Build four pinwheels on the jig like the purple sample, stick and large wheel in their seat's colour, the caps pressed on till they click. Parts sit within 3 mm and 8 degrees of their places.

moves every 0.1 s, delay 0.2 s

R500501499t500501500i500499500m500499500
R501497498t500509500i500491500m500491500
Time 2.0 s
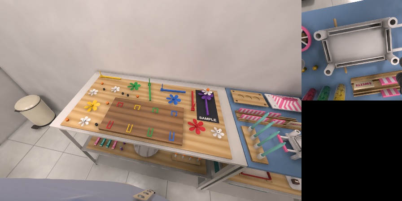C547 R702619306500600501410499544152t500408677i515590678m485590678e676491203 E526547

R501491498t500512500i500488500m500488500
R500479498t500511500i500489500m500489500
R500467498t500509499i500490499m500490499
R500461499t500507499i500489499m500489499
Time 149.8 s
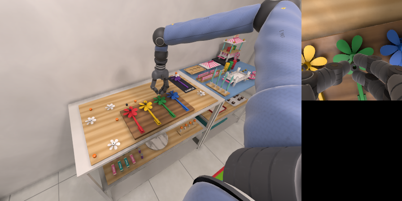C542 R514636422500600500597500525002t500487677i515512678m485511678e607519375 E472541

R499514498
R499510499
R500504499
hold
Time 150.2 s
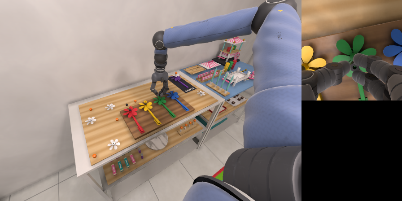C542 R514640421500600500597500525002t500487677i515512678m485511678e607521376 E472541

hold
R499506499
R499512499e498504502
R500515499e498505502
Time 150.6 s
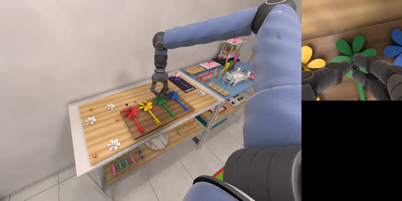C542 R514641421500600500597500525002t500487677i515512678m485511678e607521376 E472541

R500512498e499505502
R500507498t500501499i500501499m500500499
Rt500497500i500504500m500504500
Rt500494500i500506500m500506500
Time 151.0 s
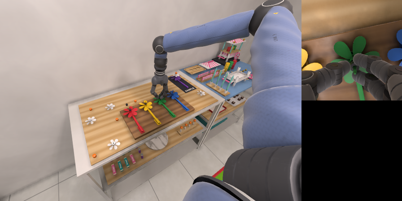C542 R514646421500600500597500525002t500487677i515512678m485512678e606523377 E472541

Rt500494500m500506500
Ri500504500
Ri500502500m500502500
hold
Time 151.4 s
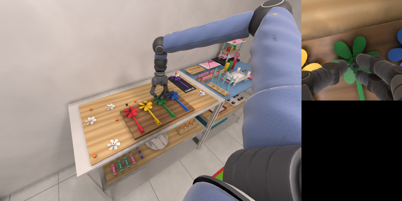C542 R514646421500600500597500525013t500481677i515517678m485517678e606523377 E472541

hold
R500495499
R500488499t500497500i500503500m500503500
R500479499
R500475499
R500478500
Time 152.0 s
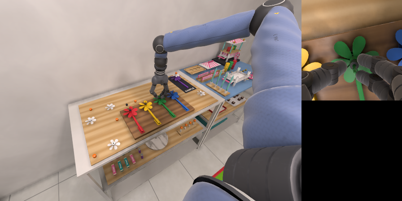C542 R514645421500600500597500525016t500480677i515518678m485518678e606522376 E472541

R499486500
R499494499
R499498499
hold
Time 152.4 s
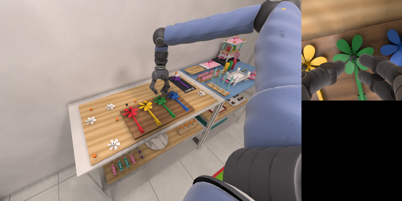C542 R514636421500600500597500525021t500478677i515521678m485521678e607519375 E472541

hold
R497498498
R491497498e493495502
R476501497e481495507
R461508496t500501500i500499500m500499500e468500514
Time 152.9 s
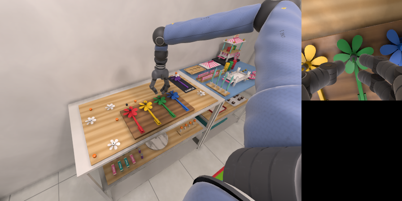C542 R514635421500600500597500525021t500478677i515521678m485521678e607519375 E472541

R448514495500500500500e456502518
R440517495e449503519
R437519494e446505518
R437519493
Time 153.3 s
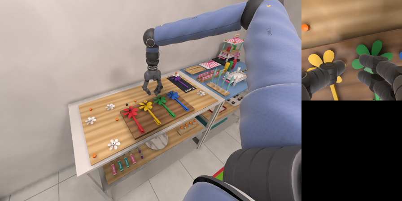C542 R499637421500600500597500525020t500478677i515521678m485521678e594517380 E472541

R437518493
R439518494501500502500
R447517495
R459515495e462509505
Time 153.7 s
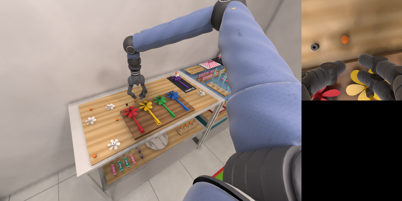C542 R473645419500600499597500525019t500478677i515520678m485520678e569520388 E472541

R474512496
R486508498
R496505499500500501500
hold
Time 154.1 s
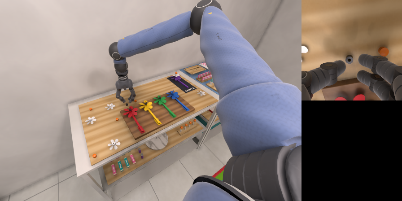C542 R455651417499600500597501525019t500478677i515520678m485520678e553524390 E472541

hold
hold
R499507498
R499514498
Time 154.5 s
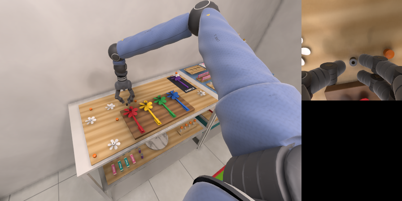C542 R454653417498600500597502525019t500478677i515520678m485520678e552525391 E472541

R500517498
R500513499
R500508499
hold
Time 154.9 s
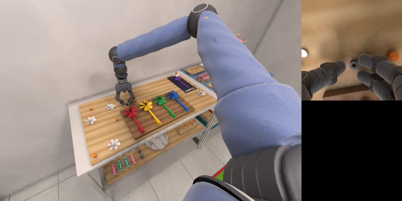C542 R454657417498600500597502525019t500478677i515520678m485520678e551527391 E472541

hold
R500500499
Rt500505500i500496500m500496500
R499499499t500506500i500495500m500495500
Ri500495500m500495500
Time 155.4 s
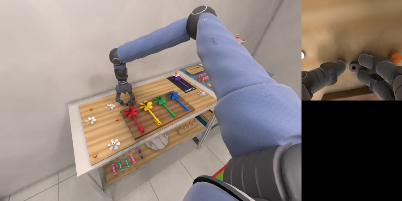C542 R454659417498600500597502525019t500479677i515520678m485520678e551529392 E472541

Rt500506500i500495500m500495500
Rt500506500i500495500m500495500
Rt500506500i500495500m500495500
Rt500501500i500494500m500494500
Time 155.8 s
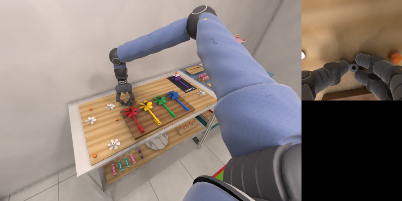C542 R454659417498600500597502525008t500485677i515515678m485515678e551528391 E472541

Rt500500499i500494499m500500499
Rt500504498i500499499m500497498
hold
hold
